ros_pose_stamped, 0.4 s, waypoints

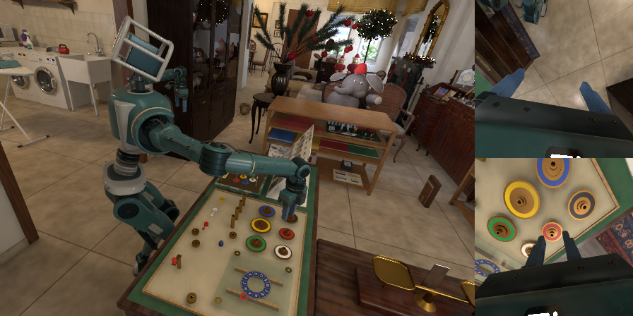R 446 -568 99, 1 1 -100, 97 25 1, 34. L 300 360 242, -1 0 -100, -9 100 0, 110. Base. Camera -107 -1097 714, 44 76 -47, 89 -46 9
right_pose: {position: {x: 0.4456, y: -0.5681, z: 0.0995}, orientation: {x: 0.614, y: 0.790, z: 0.006, w: 0.001}}
right_gripper: {position: 0.0339}
left_pose: {position: {x: 0.2996, y: 0.3603, z: 0.2424}, orientation: {x: 0.044, y: -0.999, z: 0.001, w: 0.003}}
left_gripper: {position: 0.1100}
base: {forward: 0.0000, left: 0.0000, turn_left: 0.000}

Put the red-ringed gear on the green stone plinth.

right_pose: {position: {x: 0.4503, y: -0.5902, z: 0.0647}, orientation: {x: 0.637, y: 0.771, z: 0.003, w: 0.002}}
left_pose: {position: {x: 0.2998, y: 0.3602, z: 0.2426}, orientation: {x: 0.042, y: -0.999, z: 0.003, w: 0.003}}
base: {forward: -0.0006, left: 0.0000, turn_left: 0.000}
